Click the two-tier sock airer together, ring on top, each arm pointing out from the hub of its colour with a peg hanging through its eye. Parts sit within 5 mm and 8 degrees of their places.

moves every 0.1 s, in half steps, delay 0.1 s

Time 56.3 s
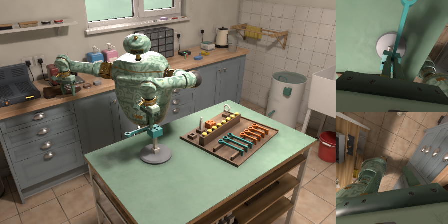C527 R341678657501600501404500529060e318650720 L479677552501600500439501579007e534630598

L500518500
L500518502
L500512502500500500517
L500506500
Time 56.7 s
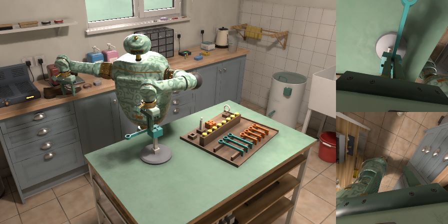C527 R341678657501600501404500529060e318650720 L479680552501600500439501579007e534631597

hold
L502502500
L502500500e498492502
L502486500
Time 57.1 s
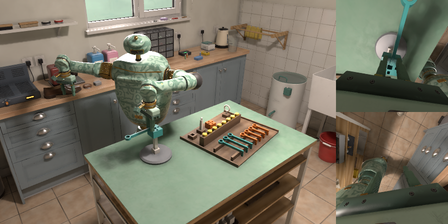C527 R341678657501600501404500529060e318650720 L479680552501600500439500579024e534631597

L504470501
L518460502500506500500
L540464502500514500500
L574486499500526500500
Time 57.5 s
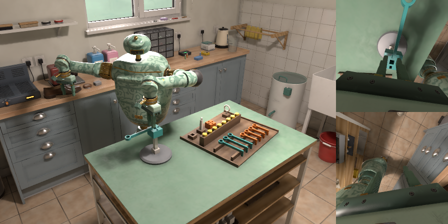C527 R341678657501600501404500529060e318650720 L481674552501600500442500581024e534628598

L605510497500536500500
L623526499500542500500
L627532500500544500500
L627532500500542498500
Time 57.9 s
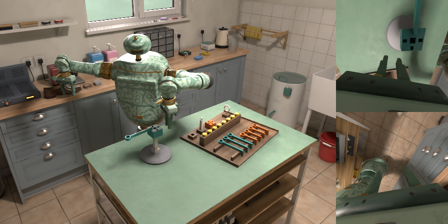C527 R341678657501600501404500529060e318650720 L505677552500600499467500594024e550634604

L627532500500542498500
L627532500500544500500
L627532500500544500500
L629534499500544498500
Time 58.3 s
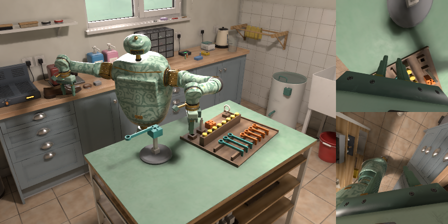C527 R341678657501600501404501529060e318650720 L533684552499600500500500600024e565643613

L627534498500544498500
L627532500500544498500
L627532500498544500500
L627532500498544500500
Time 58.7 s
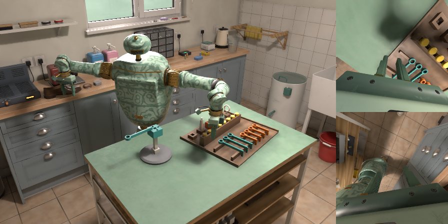C527 R341678657501600501404501529060e318650720 L561691552500600501533499594024e572650621

L625532500498542498500
L619534498498540498500
L605536497498538498500e490502481
L574540497498526498500
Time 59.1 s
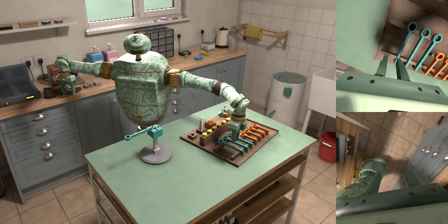C527 R341678657501600501404500529060e318650720 L589699552499600501561500579024e574653622

L540538496498514498500
L515530497
L502518498
L498508500498500500500
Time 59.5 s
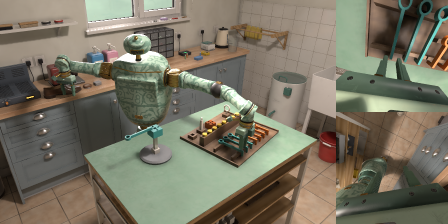C527 R341678657501600501404500529060e318650720 L597707552500600501569499572024e571654619

L498504498
L500502500
L500502500
hold
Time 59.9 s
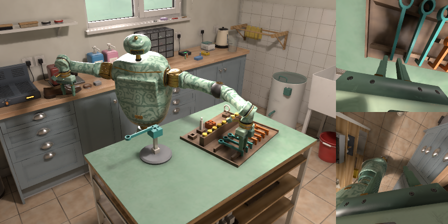C527 R341678657501600501404500529060e318650720 L597708552500600500569500572024e572655619

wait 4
L498498500
hold
hold
hold
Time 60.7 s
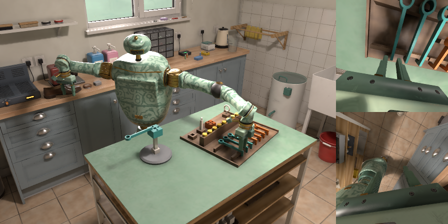C527 R341678657501600501404500529060e318650720 L596708552500600500569500572024e571655619

L500508502
L498518502
L498524502
L500524502
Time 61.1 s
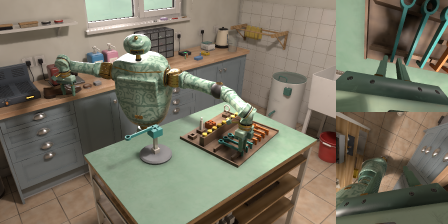C527 R341678657501600501404500529060e318650720 L596710552500600500569500572024e572655620

L500516500
L500506500500500500476
hold
hold
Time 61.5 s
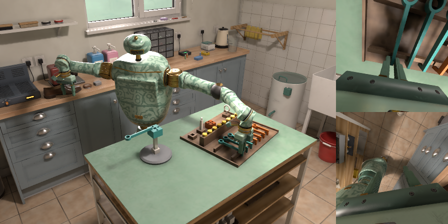C527 R341678657501600501404500529060e318650720 L596714552500600500569500572007e572657619

hold
L500496500
L500482500
L496466501
L474440505
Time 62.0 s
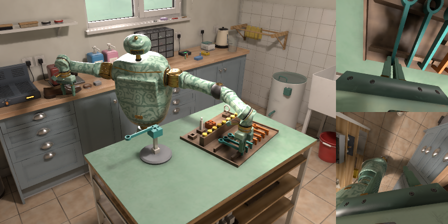C527 R341678657501600501404500529060e318650720 L596711552500600500569500572007e572656619

L450422506500502500500
L419424507502504500500
L394436510502504502500
L379448511502504502500
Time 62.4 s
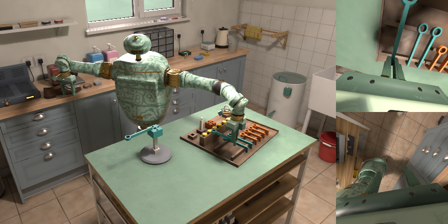C527 R341678657501600501404500529060e318650720 L585697553501600500570500571007e574652623

L375456513502504502500
L373462512502506502500e490480481
L371462512502506500500
L373462512502504500500
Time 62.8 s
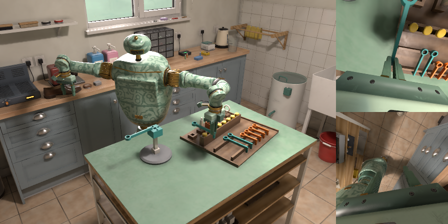C527 R341678657501600501404500529060e318650720 L555686555501600499573500568007e574650623

L373462512502504502500
L373462512502506502500
L373462512502506500500
L371462512502504500500
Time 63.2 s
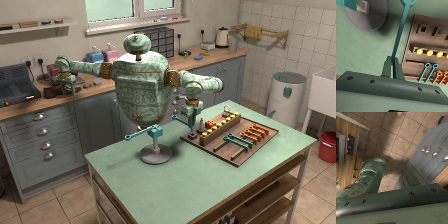C527 R341678657501600501404500529060e318650720 L527678557501600500575500566007e567645615

L373462512502504502500
L375462513500506502500
L375464513500506502500
L385470513
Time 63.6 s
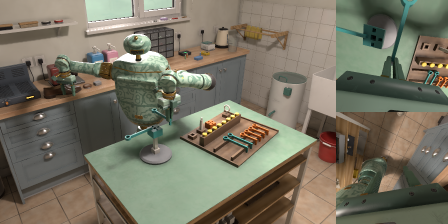C527 R341678657501600501404500529060e318650720 L502671559501600500578499563007e553636605

L404480510500504500500
L435500507
L467520503
L489522502
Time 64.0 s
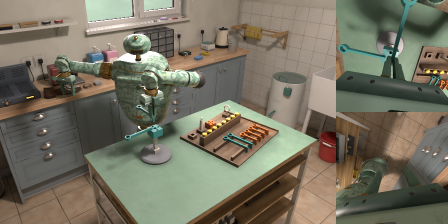C527 R341678657501600501404500529060e318650720 L480668561501600500579499561007e539631599

L498516500
L500510500
hold
L502502500
